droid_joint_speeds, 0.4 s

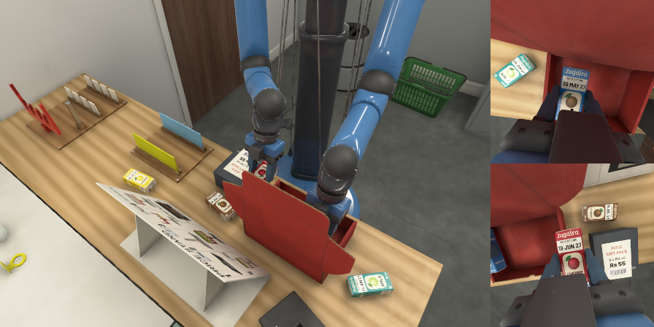R joints -20 7 108 -9 -105 41, 484 -101 161, 20 -8 -98, -40 -91 0, 48. L joints -14 23 77 2 -89 -10, 605 78 126, 19 -9 -98, -41 -91 0, 48. Torso joints 775. Base. Camera 1066 53 905, -62 -21 -76, -25 97 -7

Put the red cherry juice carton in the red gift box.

[0.00, 0.00, 0.00, 0.00, 0.00, 0.00, 0.51, -0.01, 0.03, -0.17, 0.00, 0.15, 0.00, 0.51, 0.000, 0.000, 0.000, 0.000]
